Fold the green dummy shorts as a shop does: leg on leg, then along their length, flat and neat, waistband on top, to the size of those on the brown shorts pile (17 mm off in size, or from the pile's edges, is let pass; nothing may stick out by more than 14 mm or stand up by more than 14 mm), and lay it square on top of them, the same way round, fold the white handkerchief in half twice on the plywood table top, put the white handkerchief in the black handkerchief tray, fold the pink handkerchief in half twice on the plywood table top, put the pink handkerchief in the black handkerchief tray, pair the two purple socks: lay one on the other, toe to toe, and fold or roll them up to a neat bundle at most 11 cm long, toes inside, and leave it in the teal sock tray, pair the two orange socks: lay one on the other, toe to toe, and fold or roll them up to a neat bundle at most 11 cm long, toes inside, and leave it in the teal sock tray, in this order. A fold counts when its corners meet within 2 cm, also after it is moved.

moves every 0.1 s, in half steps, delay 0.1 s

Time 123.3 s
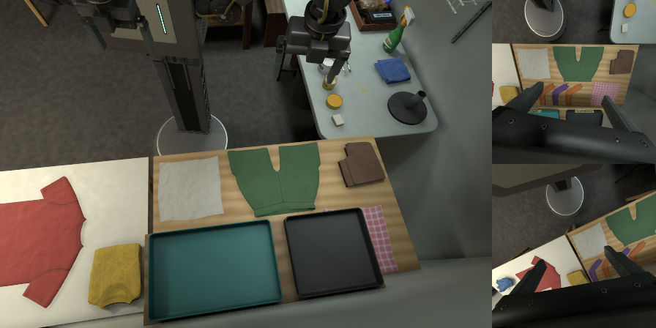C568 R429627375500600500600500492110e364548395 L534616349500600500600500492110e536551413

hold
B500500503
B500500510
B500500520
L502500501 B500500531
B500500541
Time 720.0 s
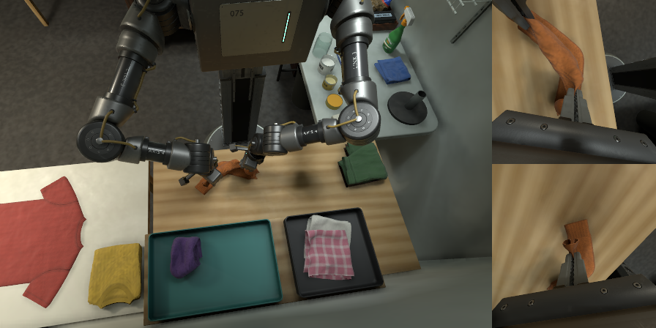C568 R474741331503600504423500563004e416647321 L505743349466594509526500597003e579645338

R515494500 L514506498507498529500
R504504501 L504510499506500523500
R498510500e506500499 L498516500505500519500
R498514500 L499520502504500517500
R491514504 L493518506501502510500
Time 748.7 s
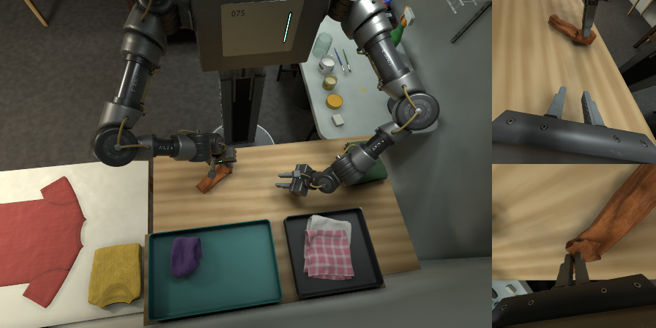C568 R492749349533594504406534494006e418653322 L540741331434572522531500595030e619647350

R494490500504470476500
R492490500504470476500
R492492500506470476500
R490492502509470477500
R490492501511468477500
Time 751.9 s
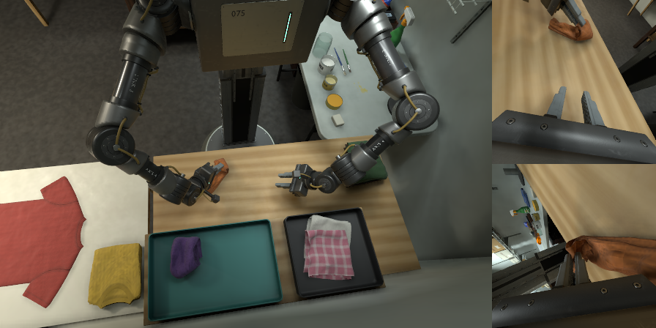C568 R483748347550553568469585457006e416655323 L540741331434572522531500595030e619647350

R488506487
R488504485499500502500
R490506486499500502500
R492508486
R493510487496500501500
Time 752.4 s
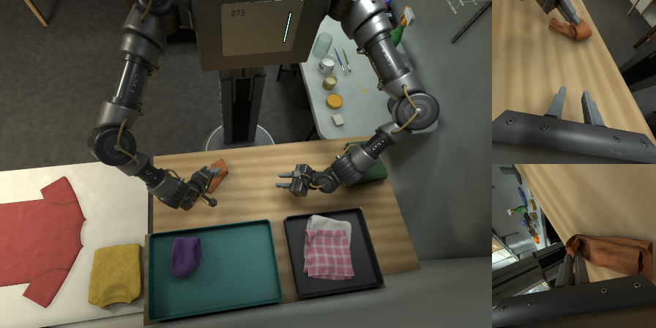C568 R480749344549555568468584456006e417655323 L540741331434572522531500595030e619647350

R491510490
R492508492
R494508493499500502500
R496506493
R497506495
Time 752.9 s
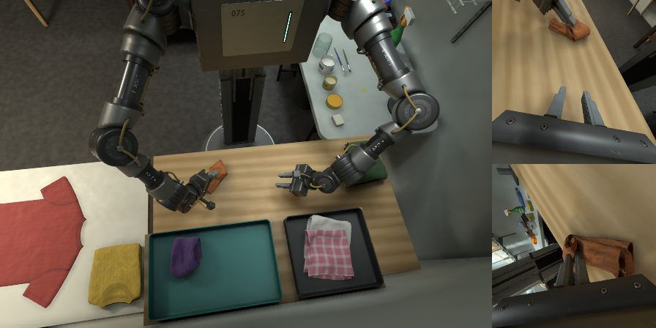C568 R478752341548556567467583454006e418656323 L540741331434572522531500595030e619647350

R499504496498500500500
R500502500
hold
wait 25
R500498502500500500511
R500496502
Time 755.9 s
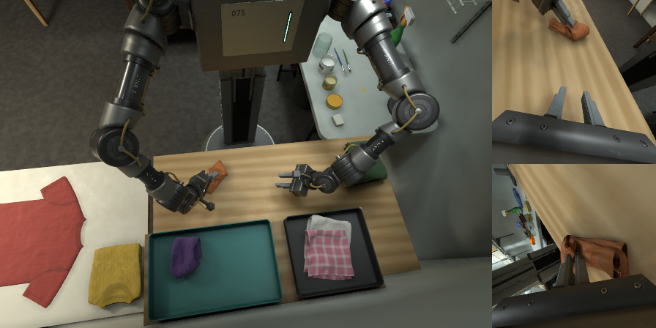C568 R478752340548557567467582453006e418656323 L540741331434572522531500595030e619647350

R502496501
R502496501
hold
R500496500
R494492493
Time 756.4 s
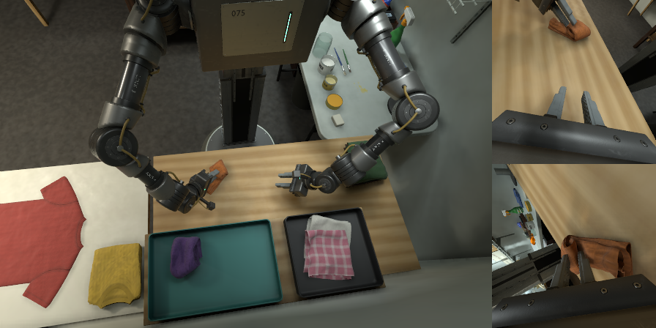C568 R478752341548557567467582453017e418655323 L540741331434572522531500595030e619647350

R488484485
R484478477497500503500e485484498
R483474475493500504503e481476497
R487474483486500508500e474468496
R494476491481500513507e476462496
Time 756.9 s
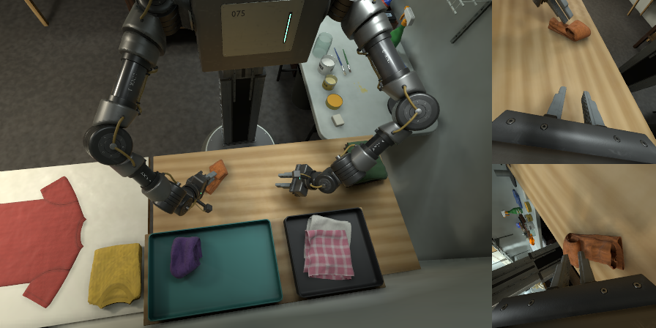C568 R476748337547560565465580451017e415652323 L540741331434572522531500595030e619647350

R500478498479500516500
R500480500479500516500
R500488500486498510500
hold
hold
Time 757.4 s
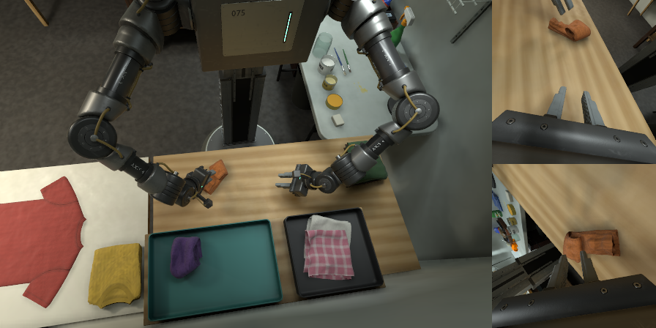C568 R475743336539574554457567439024e410643322 L540741331434572522531500595030e619647350

hold
hold
hold
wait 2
R504496507488500509505
R507492513477500516511
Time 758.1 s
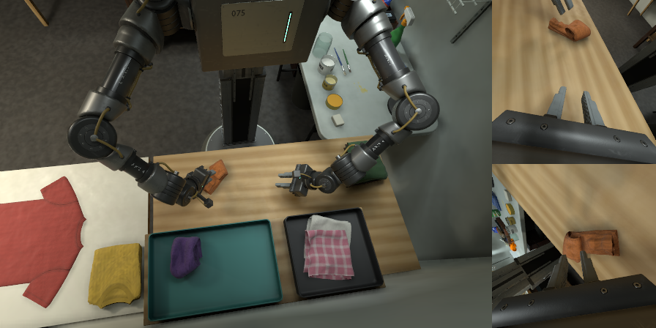C568 R475743336539574554457567439024e410643322 L540741331434572522531500595030e619647350

R512488515470500520500
R512492515471500522505 L500498502
R513494517471500522500
R512498515470500520500
R512500515470500520500
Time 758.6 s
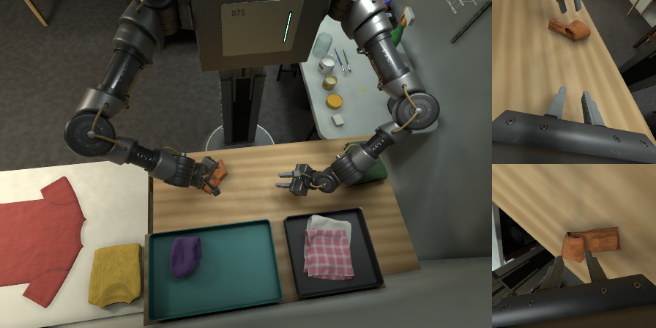C568 R477741339525590536448543426040e413638320 L540740331434572522531500595030e619647350

R510502516472500520505
R513504517472500520500
R513506519472500520500
R513510519472500520500e590518487
R513514519472500520505e597530493
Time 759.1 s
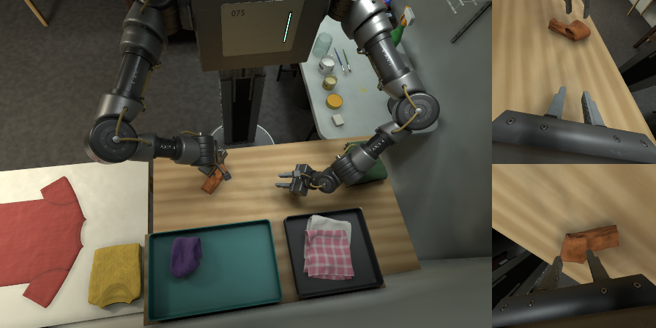C568 R480742343508599512443514419045e428638316 L540740331434572522531500595030e619647350

R513516519472500520500e612534500
R515516517474500519500e617530505
R509510512483500513500e582518506
hold
hold
